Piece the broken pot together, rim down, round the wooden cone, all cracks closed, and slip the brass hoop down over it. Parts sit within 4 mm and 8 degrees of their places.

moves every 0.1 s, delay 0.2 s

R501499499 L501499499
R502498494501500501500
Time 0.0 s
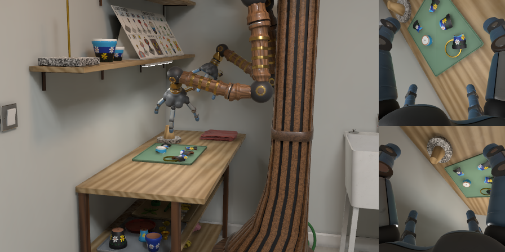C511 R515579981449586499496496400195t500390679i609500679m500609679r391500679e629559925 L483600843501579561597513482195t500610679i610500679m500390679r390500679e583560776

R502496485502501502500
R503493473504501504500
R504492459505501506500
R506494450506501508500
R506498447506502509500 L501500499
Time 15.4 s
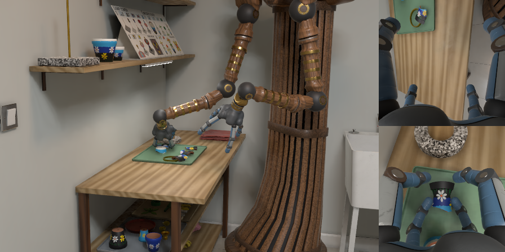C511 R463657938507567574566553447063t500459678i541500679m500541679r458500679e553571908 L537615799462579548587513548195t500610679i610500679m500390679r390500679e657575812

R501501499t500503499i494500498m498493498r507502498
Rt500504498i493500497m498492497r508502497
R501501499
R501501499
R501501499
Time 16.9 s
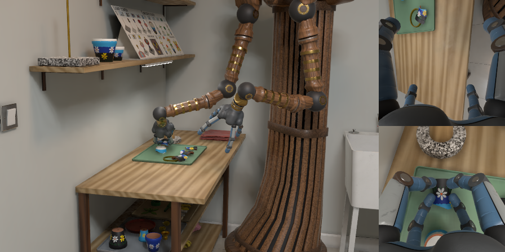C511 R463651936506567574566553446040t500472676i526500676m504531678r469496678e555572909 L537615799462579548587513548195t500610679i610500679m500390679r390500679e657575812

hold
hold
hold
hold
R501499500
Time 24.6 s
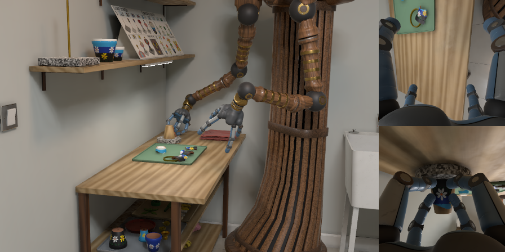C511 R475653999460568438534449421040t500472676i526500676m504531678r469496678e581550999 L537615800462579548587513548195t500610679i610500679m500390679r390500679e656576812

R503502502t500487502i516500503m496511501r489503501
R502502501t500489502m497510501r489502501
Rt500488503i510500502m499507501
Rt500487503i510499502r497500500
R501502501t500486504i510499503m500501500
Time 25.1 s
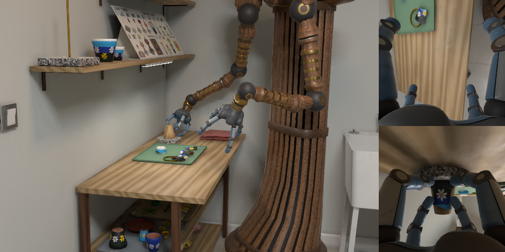C511 R475654999460568438534449421056t500466676i536501677m500541679r459500679e581550999 L537615800462579548587513548195t500610679i610500679m500390679r390500679e656576812

Rt500493502i511498503
R502499500t500498500i516496504m500503500r497500500
R505494503t500496499i523495504m500507500r492500500
R507487507i524494503r493500500
R507474508501501500500t500498500i508499500
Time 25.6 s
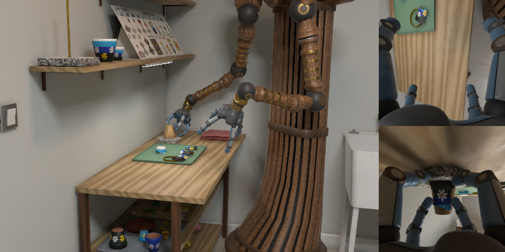C511 R475654999460568438534448421072t500453679i541502678m500544679r456500679e581550999 L537615800462579548587513548195t500610679i610500679m500390679r390500679e656576812

R508464505502502500500i496501499e528486514
R509468495505504499500i492502499e537488509
R509477482508507498500e541493502
R510482474510509498500e542493499
R511483471511511497500e538490500
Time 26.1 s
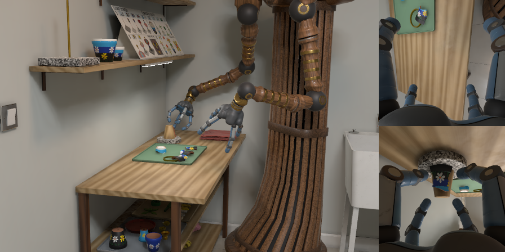C511 R479640999458573445529454416080t500450679i552500679m500550679r450500679e595545999 L537615800462579548587513548195t500610679i610500679m500390679r390500679e656575812

R511487468510512496500
R512492466510511496500
R512496465509511494500
R512499464509513492500
R513502459509514489500e503527469
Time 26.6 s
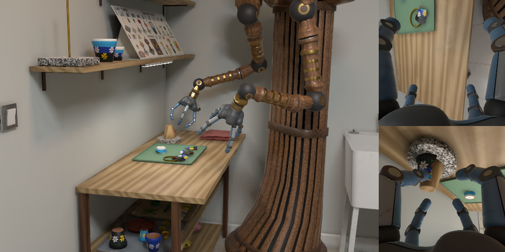C511 R485634986455585471506471404080t500450679i551500679m500550679r450500679e614541999 L537615800462579548587513548195t500610679i610500679m500390679r390500679e656576812

R515503453510516485500
R515504449510517481500
R514504449509517478500
R514505452507517475500
R513506456506515473500
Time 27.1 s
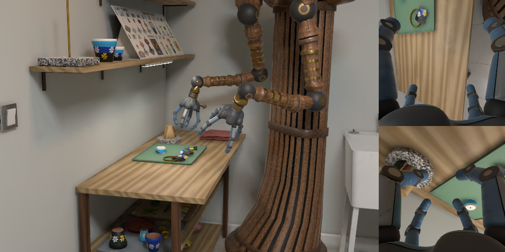C511 R493635962475597498472491404080t500450679i551500679m500550679r450500679e613555991 L537615800462579548587513548195t500610679i610500679m500390679r390500679e656576812

R512506460505513473500
R512506465504512475500
R511506471503510478500
R509504480501506485500e473507473
R507503488500503491500e480498503
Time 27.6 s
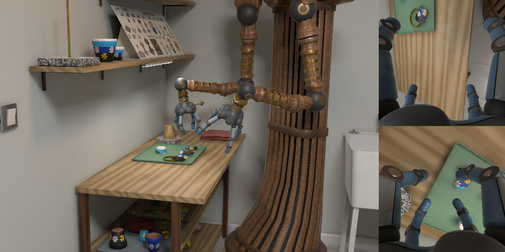C511 R500638941521598508449517416080t500450679i551500679m500550679r450500679e588572965 L537615800462579548587513548195t500610679i610500679m500390679r390500679e656576812

R506503494500501493500e480493521
R504502494500502494500e477491526
R502502494500502495500e478491521
R502502494500502494500e479493514
R503502491500503492500e474491515
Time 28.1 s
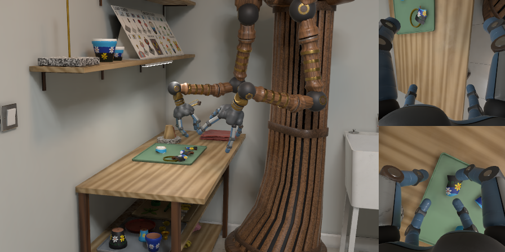C511 R503640935536593508447527419080t500450679i551500679m500550679r450500679e575571966 L537615800462579548587513548195t500610679i610500679m500390679r390500679e657575812

R504503488500504490500e468489514
R504503488500505489500e467489510
R504504489500505489500e469490505
R504504489500504489500e471491500
R505504488500504489500e472492496
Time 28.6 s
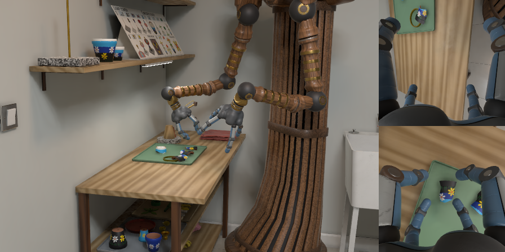C511 R504641930551586506448537423080t500450679i551500679m500550679r450500679e560566973 L537615800462579548587513548195t500610679i610500679m500390679r390500679e656576812

R504502491500503492500e481495497
hold
hold
hold
hold
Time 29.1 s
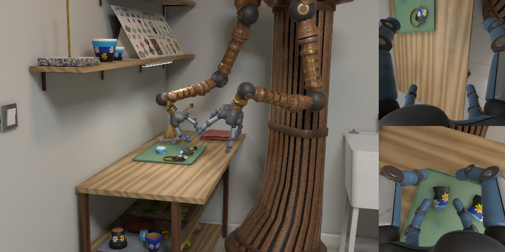C511 R506643925565576504450546426080t500450679i551500679m500550679r450500679e548563972 L537615800462579548587513548195t500610679i610500679m500390679r390500679e656576812

hold
R500509500e492496502
R500519501e486491506
R500524502e482489507
R500525502e484492502
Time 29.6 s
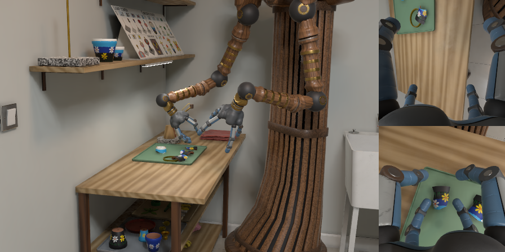C511 R506646925565576504450546426080t500450679i551500679m500550679r450500679e547562973 L537615800462579548587513548195t500610679i610500679m500390679r390500679e656575812

R500520501
R501513500
R502506500
hold
Rm499501500r499501500
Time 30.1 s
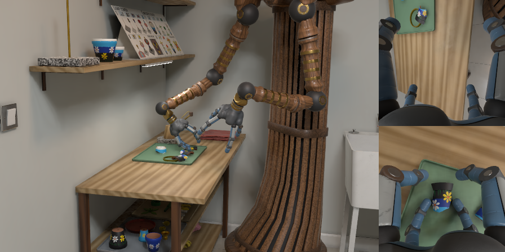C511 R506657926565576504451546426080t500450679i551500679m501550679r450499679e541559973 L537615800462579548587513548195t500610679i610500679m500390679r390500679e657575812

hold
Rt500504500i497500500m499497500r502501500
R501501500t500509499i491500500m499492500r508501500
R500501500t500513499i488500500m499488500r511501500
R499500499t500512500i488500500m500488500r511501500
R499500499t500511500i487500500m500488500r511500500
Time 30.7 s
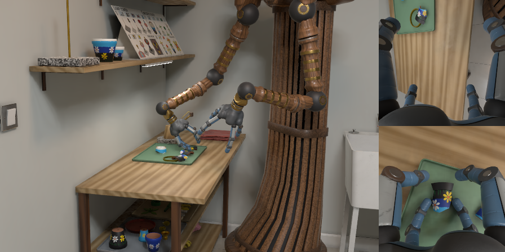C511 R506657926564576504450545426076t500452679i549500679m500548679r452499678e541559973 L537615800462579548587513548195t500610679i610500679m500390679r390500679e656575812

R500501500t500504500i494500499m499494499r510501500
Rt500504500i494500500r505502500
R500501500t500499500i499500500m497497499r503503499
Rt500503499i495500499m497492498r505503498
R500501500t500504498i493500497m497490497r508503497
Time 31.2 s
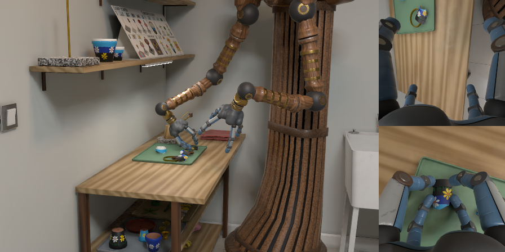C511 R505658926564576504450545426049t500468679i533500679m503537679r465497680e540559972 L537615800462579548587513548195t500610679i610500679m500390679r390500679e656575812

R499501500
R499501500
hold
R500500500m495492497
hold
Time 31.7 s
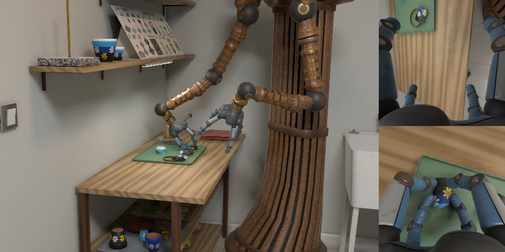C511 R504659926565576504450546426042t500472677i526500676m505534679r467494678e539559972 L537615800462579548587513548195t500610679i610500679m500390679r390500679e656575812

R500496499r505506498
R500490499
R501482500
R502476501
R501476500
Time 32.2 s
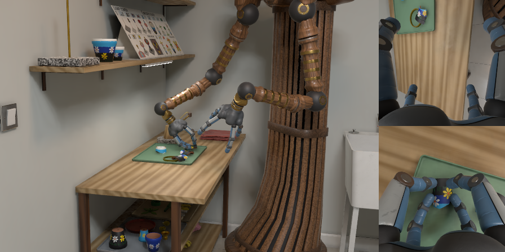C511 R503658926564576504450545426042t500472677i526500676m505534679r467495678e539559972 L537615800462579548587513548195t500610679i610500679m500390679r390500679e656575812

R501481500500500500500e496493509
R502489499e494493507
hold
hold
R501499500
